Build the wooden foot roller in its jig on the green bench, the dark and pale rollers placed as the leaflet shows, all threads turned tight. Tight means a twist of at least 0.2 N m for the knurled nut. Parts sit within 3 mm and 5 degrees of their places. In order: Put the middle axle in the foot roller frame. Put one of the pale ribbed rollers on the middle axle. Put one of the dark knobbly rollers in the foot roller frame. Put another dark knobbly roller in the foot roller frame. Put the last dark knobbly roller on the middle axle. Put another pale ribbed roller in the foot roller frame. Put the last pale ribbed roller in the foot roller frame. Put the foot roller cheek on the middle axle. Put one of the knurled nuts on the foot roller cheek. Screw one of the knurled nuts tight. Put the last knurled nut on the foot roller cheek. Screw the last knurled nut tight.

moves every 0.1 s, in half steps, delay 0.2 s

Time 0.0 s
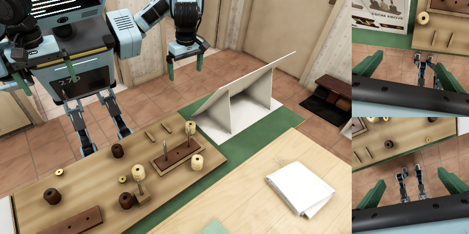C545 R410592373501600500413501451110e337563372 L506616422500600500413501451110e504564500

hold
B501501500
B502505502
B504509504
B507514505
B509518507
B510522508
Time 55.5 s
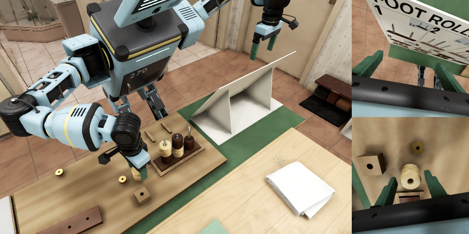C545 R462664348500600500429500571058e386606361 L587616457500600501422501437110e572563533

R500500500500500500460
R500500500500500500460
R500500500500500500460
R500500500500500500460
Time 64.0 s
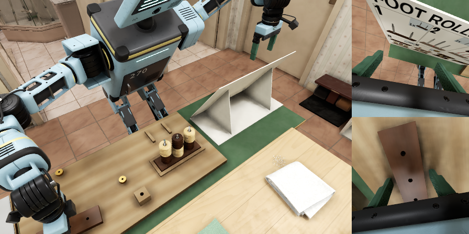C545 R416671305499600500455500589076e370610367 L587616457500600501422501437110e572564533

R500500500500502500460
hold
hold
R500500500500498500460
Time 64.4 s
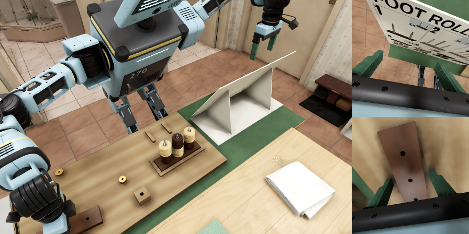C545 R416671305500600500456500590076e370610367 L587616457500600501422501437110e572564533

R500500500500498500460
R500500500500500500490
R500500500500500500490
R500500500500500500490
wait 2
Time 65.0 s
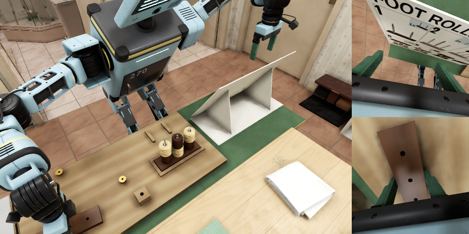C545 R416671305500600500455500589056e370610367 L587616457500600501422501437110e572564533

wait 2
R502476502
R508452505
R530438520500498500500
R555436532500496500500
R574446542502496502500
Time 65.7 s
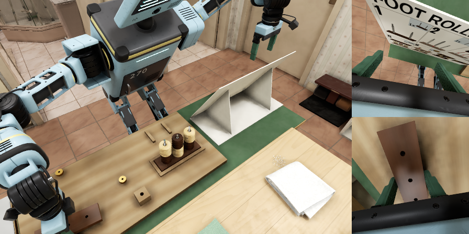C545 R416666306500600499455501589056e369609367 L587616457500600501422501437110e572564533

R582460547502496500500e531476489
R585470551500496500500
R585470551500496500500
R585472551500494500500
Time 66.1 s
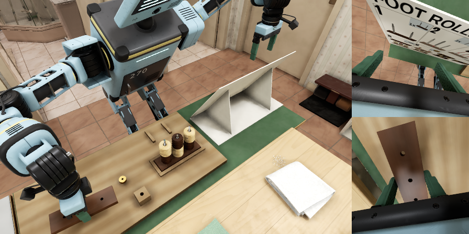C545 R431655314500600500453500588056e374604366 L587616457500600501422501437110e572564533

R584472549
R584470549502496500500
R585470551502496500500e557478489
R587470551500496500500e563476491
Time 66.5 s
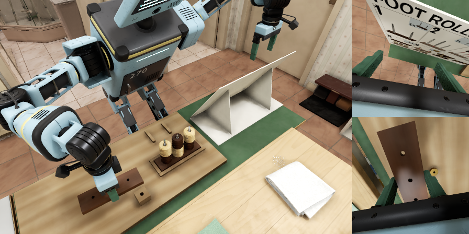C545 R450648325500600499450501587056e383601363 L587616457500600501422501437110e572564533

R586470549500496500500e564476495
R584472549500494500500
R584472549
R585468551500496498500
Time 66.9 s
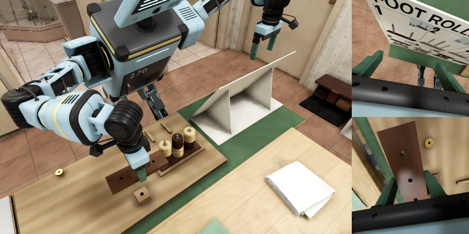C545 R469642336500600500447500585056e397596361 L587616457500600501422501437110e572564533

R584470549500496498500
R580474547500496500500
R572482542500496500500e567478514
R551498530e547490510
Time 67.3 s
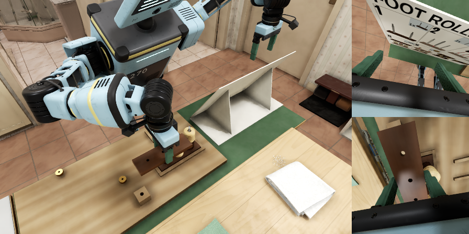C545 R488636347500600500444500583056e413592361 L587616457500600501422501437110e572564533

R530512518e526504504
R515512509e512506501
R504504502500498500500e504498502
Re500500500
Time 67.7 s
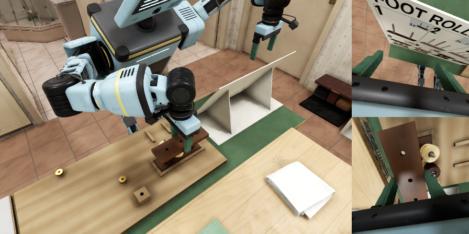C545 R500635354500600500443500582056e424590363 L587616457500600501422501437110e572564533

hold
hold
hold
hold
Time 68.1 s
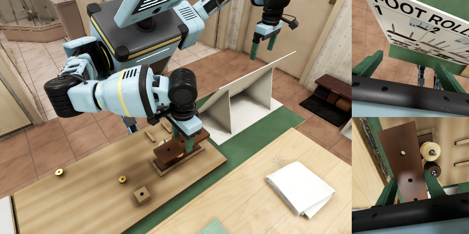C545 R501635355500600500442500582056e425590363 L587616457500600501422501437110e572564533

R492500527
R486502553
R483504562
R485504557
R489506539
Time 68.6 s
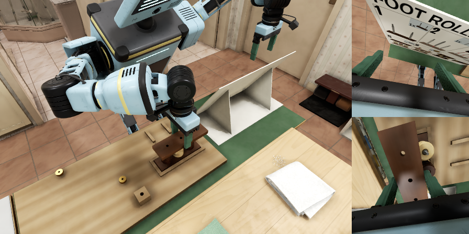C545 R499636360500600500442500582056e422590363 L587616457500600501422501437110e572564533

R496510522
R499514510
R500516502
R500516500
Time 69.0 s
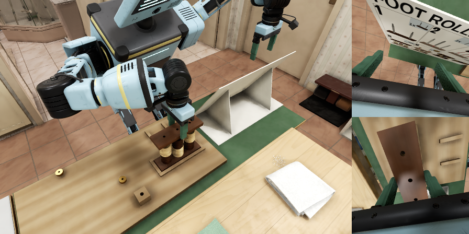C545 R497637369500600500442500582056e420590362 L587616457500600501422501437110e572564533

R500518500
R500518500
R500516500
R500512500e498498500
